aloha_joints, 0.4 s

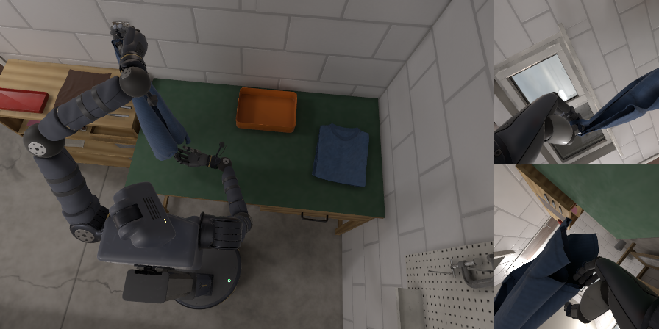R joints 13 9 -25 77 120 -65 78, 482 42 1075, 5 64 77, 7 76 -64, 45, tips 15 17 124, 21 77 126, 4 77 125, -13 78 122, -28 80 109. L joints 149 10 -99 72 -113 93 171, 546 109 1681, 48 84 -26, -87 50 0, 0, tips 16 -43 124, 22 -54 127, 4 -47 125, -13 -47 121, -27 -49 110. Torso joints 851. Base. Camera -73 -303 2361, 36 2 -93, 7 -100 0
[2.602, 0.176, -1.729, 1.264, -1.968, 1.627, 2.979, 0.00, 0.016, -0.043, 0.124, 0.022, -0.054, 0.127, 0.004, -0.047, 0.125, -0.013, -0.047, 0.121, -0.027, -0.049, 0.110, 0.228, 0.160, -0.430, 1.347, 2.097, -1.143, 1.370, 0.47, 0.015, 0.017, 0.124, 0.021, 0.077, 0.126, 0.004, 0.077, 0.125, -0.013, 0.078, 0.122, -0.028, 0.080, 0.109, 0.851, 0.000, 0.000, 0.000]

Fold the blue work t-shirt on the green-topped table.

[2.603, 0.176, -1.729, 1.265, -1.968, 1.628, 2.979, 0.00, 0.022, -0.083, 0.097, 0.018, -0.023, 0.111, 0.006, -0.034, 0.117, -0.013, -0.047, 0.121, -0.027, -0.049, 0.110, 0.261, 0.190, -0.514, 1.417, 2.133, -1.039, 1.412, 0.47, 0.015, 0.017, 0.124, 0.021, 0.077, 0.126, 0.004, 0.077, 0.125, -0.013, 0.078, 0.122, -0.028, 0.080, 0.109, 0.851, 0.000, 0.000, 0.000]
